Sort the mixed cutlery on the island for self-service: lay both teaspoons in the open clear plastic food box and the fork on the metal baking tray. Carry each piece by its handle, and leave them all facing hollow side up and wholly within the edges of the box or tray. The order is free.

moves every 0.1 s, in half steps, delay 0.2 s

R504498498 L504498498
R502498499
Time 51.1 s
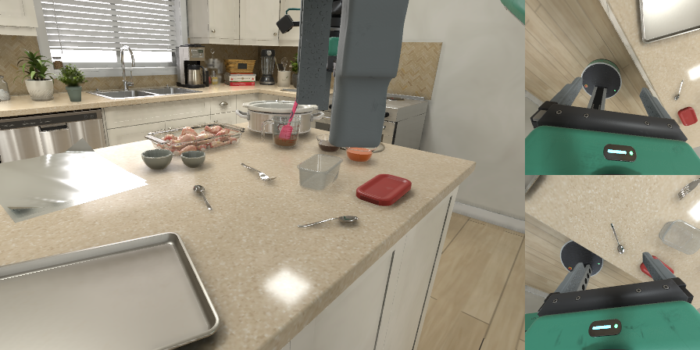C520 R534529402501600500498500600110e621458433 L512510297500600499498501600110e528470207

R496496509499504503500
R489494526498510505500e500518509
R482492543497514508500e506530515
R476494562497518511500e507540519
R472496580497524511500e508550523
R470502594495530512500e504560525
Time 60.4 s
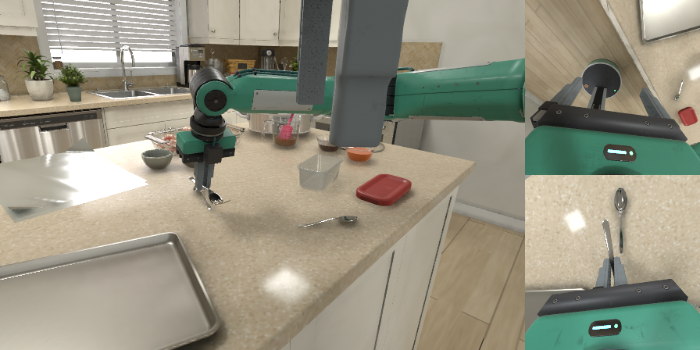C520 R470572411485596524585500553007e568522431 L512510297500600499498501600110e528470207

R479498396
R478500394
R477500395
R478498397e443508442
R479498398e443504439
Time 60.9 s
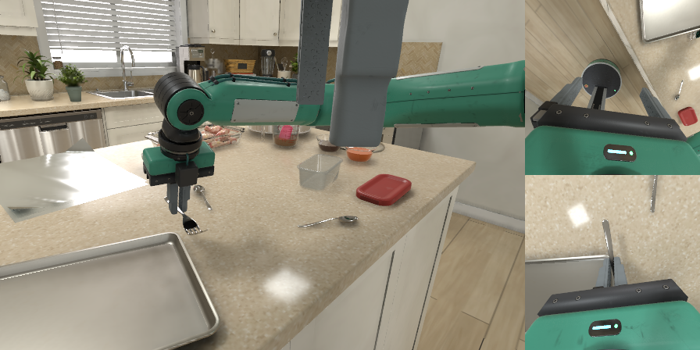C520 R463572383485596523585500553007e553525420 L512510297500600499498501600110e528470207

R481498404
R484500413
R486498435
R491496453
R498496474
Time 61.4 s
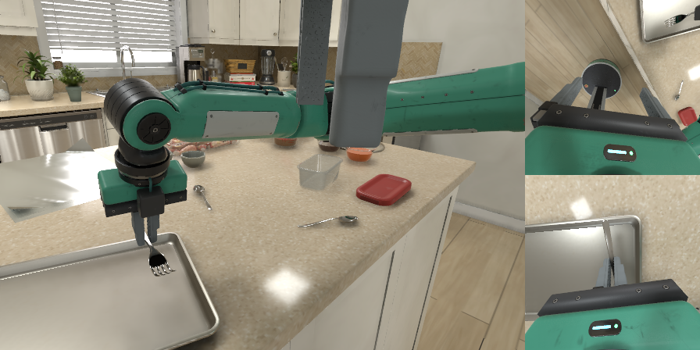C520 R457573358485596523585500553007e540527405 L512510297500600499498501600110e528470207

hold
hold
hold
R501514497
R501532497
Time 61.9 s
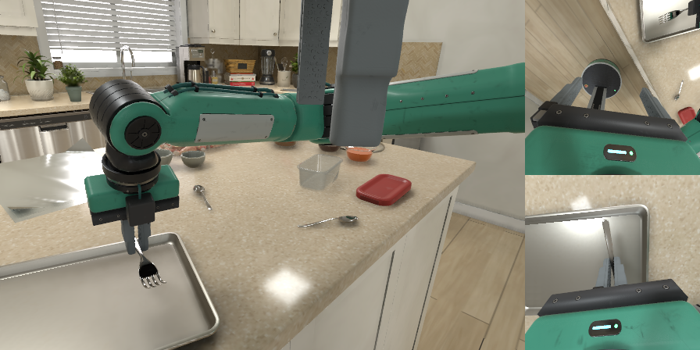C520 R456573354485596523585500553007e537528401 L512510297500600499498501600110e528470207

R504544498
R504546498e502516495
R502538499
R502524499
R504514498
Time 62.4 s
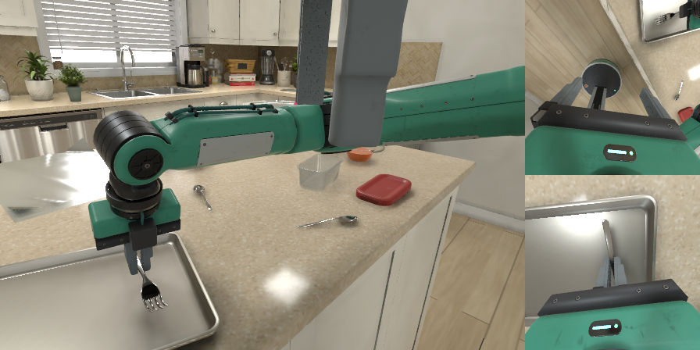C520 R456583354485596523585500553007e538531400 L512510297500600499498501600110e528470207

R504508498
hold
hold
R501498497500500500528
hold
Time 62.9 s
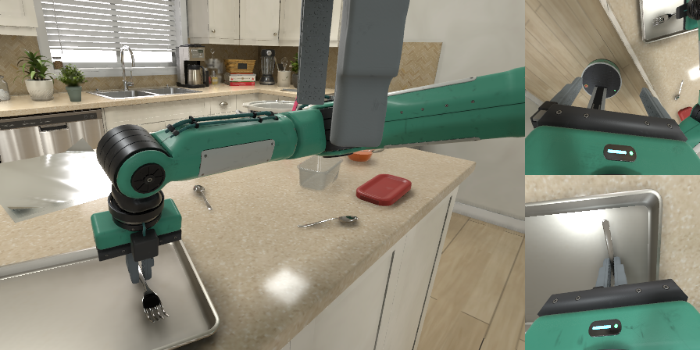C520 R456586354485596523585500553007e538533400 L512510297500600499498501600110e528470207

hold
hold
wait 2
R503476501499500498505
R504452507
R507436526496502497500
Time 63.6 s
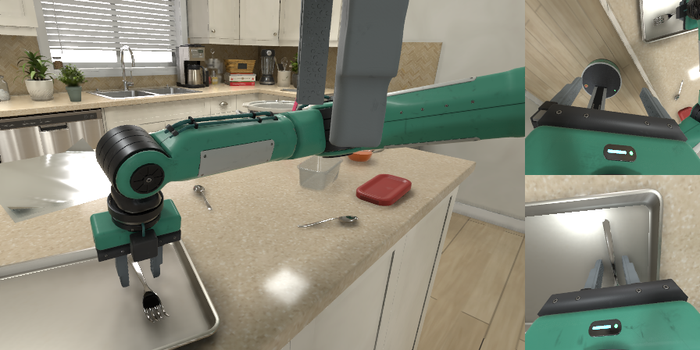C520 R456586354485596523585500553035e538533400 L512510297500600499498501600110e528470207

R512432550494504497500
R515440576491504496500
R518458590491504496500e532476549
R518472599493506495500e537478549
R518478603493506495500e537484544
